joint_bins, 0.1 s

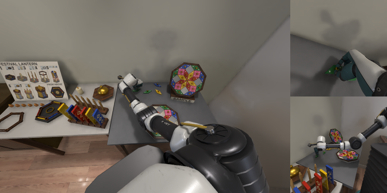R joints 43 2 50 -32 -69 60, 637 -335 807, 2 -3 -100, 57 -82 3, 1, tips 14 34 124, 17 57 125, 7 44 66, -10 40 58, -21 40 53. Torso joints 338. Base. Camera 79 -47 1435, 53 -37 -76, -55 -84 2

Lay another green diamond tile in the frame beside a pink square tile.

128 128 128 128 128 128 0 128 128 128 128 128 128 128 128 128 128 128 128 128 128 128 128 128 128 128
